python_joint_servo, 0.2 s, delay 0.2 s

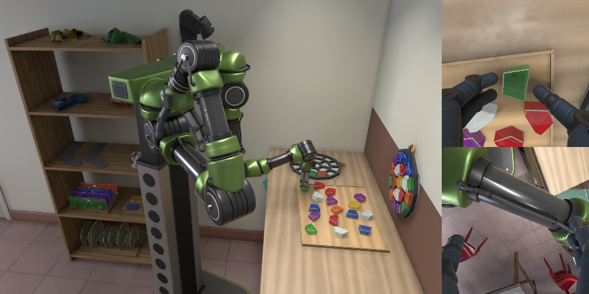R joints 29 79 129 20 115 -14, 232 -345 1447, 0 0 -100, 100 0 0, 126, tips 0 -75 146, 12 74 147, -12 74 147. L joints 38 -4 112 -35 -87 -123, 344 502 855, 0 0 -100, -17 99 0, 44, tips 0 31 145, 12 -30 147, -12 -30 147. Torso joints 644. Base. Camera 754 -1014 1855, -45 76 -46, 87 50 -2
right.servo_j([0.510, 1.371, 2.246, 0.354, 2.007, -0.249])
right.gripper.move(0.126)
right.move_thumb(0.000, -0.075, 0.146)
right.move_index(0.012, 0.074, 0.147)
right.move_middle(-0.012, 0.074, 0.147)
left.servo_j([0.657, -0.073, 1.958, -0.604, -1.526, -2.142])
left.gripper.move(0.044)
left.move_thumb(0.000, 0.031, 0.145)
left.move_index(0.012, -0.030, 0.147)
left.move_middle(-0.012, -0.030, 0.147)
torso.move(0.644)
base.move(0.000, 0.000, 0.000)

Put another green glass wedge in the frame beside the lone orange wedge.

left.servo_j([0.657, -0.083, 1.916, -0.604, -1.480, -2.117])
left.gripper.move(0.033)
left.move_thumb(0.000, 0.026, 0.145)
left.move_index(0.012, -0.024, 0.147)
left.move_middle(-0.012, -0.025, 0.147)
